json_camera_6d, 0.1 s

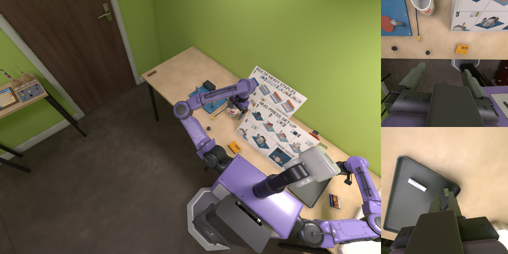R 899 303 1137, -5 50 86, 99 13 -2, 21. L 261 -90 1035, -4 50 86, 54 74 -40, 94. Base. Camera 1145, 5 -50 -86
{"right": {"position": [0.899, 0.303, 1.137], "rotation": [0.125, -0.856, 0.502, 0.991, 0.131, -0.024], "gripper": 0.021}, "left": {"position": [0.261, -0.090, 1.035], "rotation": [0.837, -0.453, 0.306, 0.545, 0.737, -0.400], "gripper": 0.094}, "base": [0.000, 0.000, 0.000]}

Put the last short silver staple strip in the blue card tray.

{"right": {"position": [0.900, 0.305, 1.140], "rotation": [0.125, -0.856, 0.502, 0.991, 0.131, -0.023], "gripper": 0.021}, "left": {"position": [0.261, -0.090, 1.035], "rotation": [0.837, -0.453, 0.306, 0.545, 0.737, -0.401], "gripper": 0.094}, "base": [0.000, 0.000, 0.000]}
